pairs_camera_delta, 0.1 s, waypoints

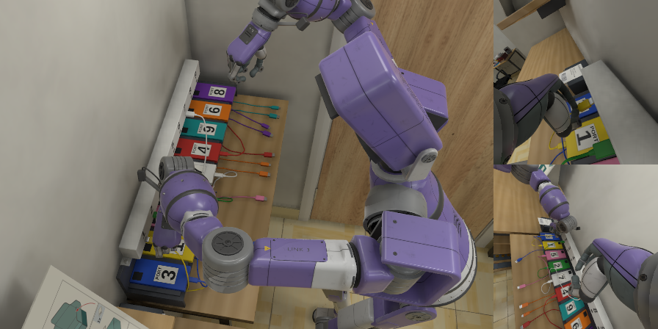R 1 -208 1146, 0 58 82, -81 48 -33, 4, tips 18 33 107, 18 61 108, 6 44 74, -10 40 66. L -210 202 1182, -14 52 84, 7 -84 54, 0, tips 17 -38 107, 19 -52 109, 6 -45 63, -10 -43 56. Base. Camera 2078, 0 -58 -82

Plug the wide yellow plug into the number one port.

R: position x=+0 y=+1 z=+0 rotation rx=+0.1 ry=+0.3 rz=+0.1 grip=+1 thumb thumb_x=+0 thumb_y=-1 thumb_z=+0 index index_x=+0 index_y=+0 index_z=+0 middle middle_x=+0 middle_y=-1 middle_z=+0 ring ring_x=+0 ring_y=+0 ring_z=+0 | L: position x=-1 y=+0 z=-1 rotation rx=-0.5 ry=-0.3 rz=-0.3 thumb thumb_x=+1 thumb_y=-7 thumb_z=-4 index index_x=+1 index_y=+7 index_z=-4 middle middle_x=+0 middle_y=+1 middle_z=+0 ring ring_x=+0 ring_y=+0 ring_z=+0 | base forward=+0 left=+0 turn_left=+0.0
